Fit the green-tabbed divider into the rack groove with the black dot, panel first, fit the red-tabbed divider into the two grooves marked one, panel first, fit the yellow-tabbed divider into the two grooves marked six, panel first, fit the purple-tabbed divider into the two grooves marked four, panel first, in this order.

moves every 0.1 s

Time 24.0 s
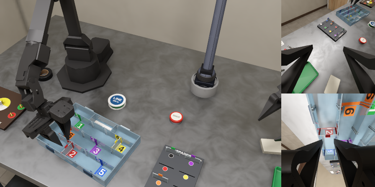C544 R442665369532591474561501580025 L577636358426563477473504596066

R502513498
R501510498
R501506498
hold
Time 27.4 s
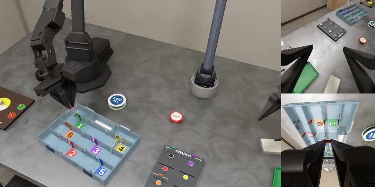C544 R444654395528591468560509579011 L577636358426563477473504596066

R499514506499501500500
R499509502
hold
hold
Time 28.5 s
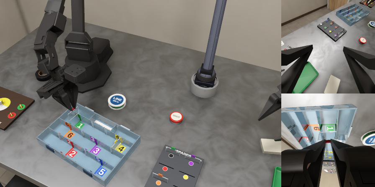C544 R444659397528590468561510579011 L577636358426563477473504596066

R501506498500500500500
R502506499
R502505500
R502504500
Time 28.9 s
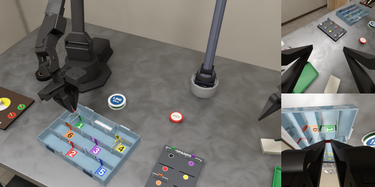C544 R444661397527591468561509579011 L577636358426563477473504596066

R501504500
R500503497
R499502495
hold
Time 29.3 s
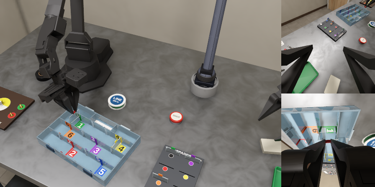C544 R444662397528591469561509579011 L577636358426563477473504596066

hold
hold
hold
R499499494500501498500
R498502494502501497500
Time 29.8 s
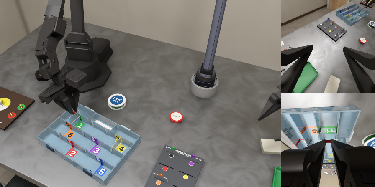C544 R444663397528591469561508579011 L577636358426563477473504596066

R498505493503501496500
R498507494503500497500
R499509496502500498500
R500510498501500498500
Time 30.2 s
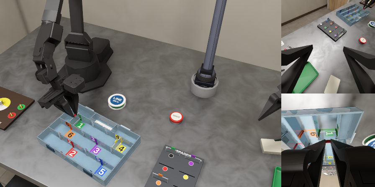C544 R444666397531591474561502579011 L577636358426563477473504596066

R500508499500501499500
R500507500
hold
R500502499
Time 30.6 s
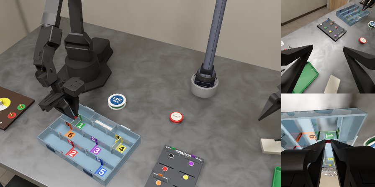C544 R444669396532591474561501579011 L577636358426563477473504596066

R499499498
R499497496499500500514
hold
hold
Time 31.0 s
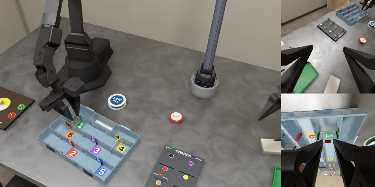C544 R444669396532591474561501579025 L577636358426563477473504596066

hold
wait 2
R499487496498500500500
R500476495497500500500
R507464490
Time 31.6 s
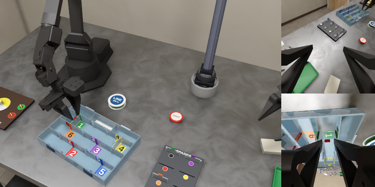C544 R444667397532591475561500579025 L577636358426563477473504596066

R516459484
R532468475497499500500
R545481467498498499500
R555489461
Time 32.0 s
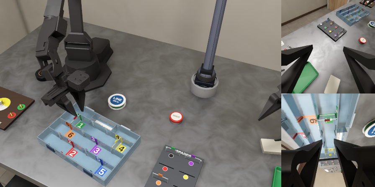C544 R452658391533591473562500578025 L577636358426563477473504596066

R559493458499498499500
R558491457498498499500
R555491458
R547495464497499499500
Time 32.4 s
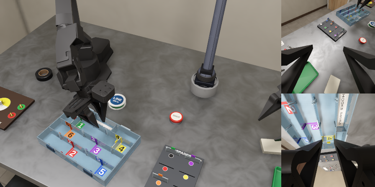C544 R471657379534591475561499579025 L577636358426563477473504596066

R537502471
R523507482498499499500
R511510491
R505506495499500499500
